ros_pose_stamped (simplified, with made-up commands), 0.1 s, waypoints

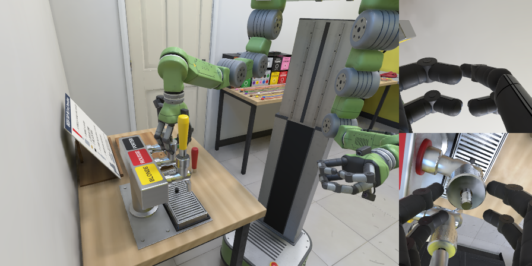R 610 -143 241, -1 0 -100, -100 -9 1, 46, tips 18 -31 146, 18 31 146, -18 29 146, -18 -29 146. L 522 282 293, 92 -36 -16, 40 85 35, 0, tips 0 0 147, 18 -11 108, -18 -11 108, -18 11 108. Base. Camera 1010 352 605, -64 -62 -45, -71 70 4
right_pose: {position: {x: 0.6102, y: -0.1434, z: 0.2410}, orientation: {x: 0.739, y: -0.674, z: -0.003, w: 0.001}}
right_gripper: {position: 0.0460}
right_thumb: {thumb_x: 0.0181, thumb_y: -0.0310, thumb_z: 0.1461}
right_index: {index_x: 0.0184, index_y: 0.0311, index_z: 0.1464}
right_middle: {middle_x: -0.0184, middle_y: 0.0289, middle_z: 0.1458}
right_ring: {ring_x: -0.0184, ring_y: -0.0290, ring_z: 0.1463}
left_pose: {position: {x: 0.5222, y: 0.2821, z: 0.2925}, orientation: {x: 0.273, y: 0.712, z: -0.005, w: 0.647}}
left_gripper: {position: 0.0000}
left_thumb: {thumb_x: -0.0002, thumb_y: -0.0001, thumb_z: 0.1471}
left_index: {index_x: 0.0184, index_y: -0.0111, index_z: 0.1081}
left_middle: {middle_x: -0.0184, middle_y: -0.0112, middle_z: 0.1080}
left_ring: {ring_x: -0.0184, ring_y: 0.0114, ring_z: 0.1082}
base: {forward: 0.0000, left: 0.0000, turn_left: 0.000}

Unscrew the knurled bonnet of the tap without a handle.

right_pose: {position: {x: 0.6186, y: -0.1453, z: 0.2411}, orientation: {x: 0.546, y: -0.838, z: -0.002, w: 0.002}}
right_gripper: {position: 0.0454}
right_thumb: {thumb_x: 0.0181, thumb_y: -0.0312, thumb_z: 0.1461}
right_index: {index_x: 0.0184, index_y: 0.0307, index_z: 0.1464}
right_middle: {middle_x: -0.0184, middle_y: 0.0295, middle_z: 0.1458}
right_ring: {ring_x: -0.0184, ring_y: -0.0293, ring_z: 0.1463}
left_pose: {position: {x: 0.5220, y: 0.2818, z: 0.2926}, orientation: {x: 0.273, y: 0.712, z: -0.008, w: 0.647}}
left_thumb: {thumb_x: 0.0005, thumb_y: -0.0011, thumb_z: 0.1466}
left_index: {index_x: 0.0184, index_y: -0.0118, index_z: 0.1096}
left_middle: {middle_x: -0.0184, middle_y: -0.0118, middle_z: 0.1078}
left_ring: {ring_x: -0.0184, ring_y: 0.0105, ring_z: 0.1093}
base: {forward: 0.0000, left: 0.0000, turn_left: 0.001}
